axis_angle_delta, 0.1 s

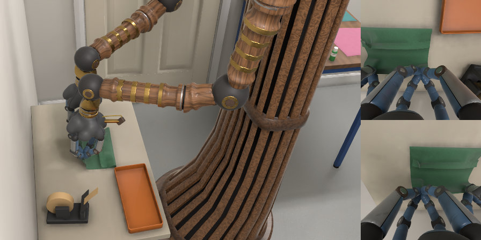R 557 -69 67, 13 1 -99, 69 71 10, 3, tips 0 -10 179, 12 0 179, 0 12 178, -12 2 179. L 555 73 65, 12 0 -99, -71 70 -9, 3, tips 0 11 178, 12 0 178, -1 -12 178, -12 -1 178. Base. Camera 613 1172 1213, -25 -70 -67, -96 25 10

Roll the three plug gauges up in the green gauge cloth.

right position: -1.0 -0.1 0.7; rotation: -0.15 -0.99 0.00 2.1; gripper: 0.0; thumb: 0.0 0.3 -0.2; index: -0.4 0.0 -0.2; middle: 0.0 -0.4 -0.2; ring: 0.5 -0.2 -0.3
left position: -1.0 0.0 0.8; rotation: 0.00 -1.00 0.00 2.5; gripper: 0.0; thumb: 0.0 -0.7 -0.4; index: -1.1 0.0 -0.6; middle: 0.1 1.0 -0.6; ring: 1.2 0.1 -0.7
base: 0.0 0.0 0.0
